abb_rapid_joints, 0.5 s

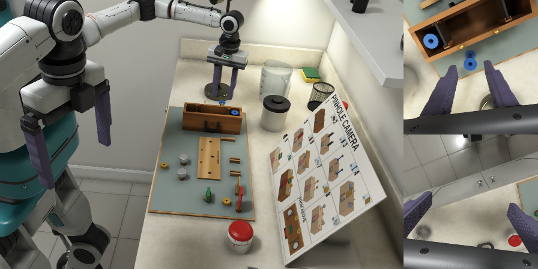R joints 132 48 -87 113 -49 108 -90, 312 -195 332, 0 0 -100, 29 96 0, 128. L joints 105 69 -105 80 95 -90 96, 474 489 110, 0 0 -100, -100 8 0, 45. Torso joints 361. Base. Camera 612 -649 789, -14 79 -60, 97 23 8
T_ROB_R: MoveAbsJ [131.6,48.2,-86.8,113.2,-49.2,108.4,-90.3], vmax, fine, tool0;
T_ROB_R: g_MoveTo 128.0;
T_ROB_L: MoveAbsJ [105.5,69.0,-105.0,80.2,95.5,-90.5,96.0], vmax, fine, tool0;
T_ROB_L: g_MoveTo 45.1;
Set_torso [360.8];
Set_base [0.0,0.0,0.0];

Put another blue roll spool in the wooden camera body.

T_ROB_L: MoveAbsJ [102.4,69.2,-105.4,80.6,94.9,-87.0,96.2], vmax, fine, tool0;
Set_base [-0.1,0.0,0.0];
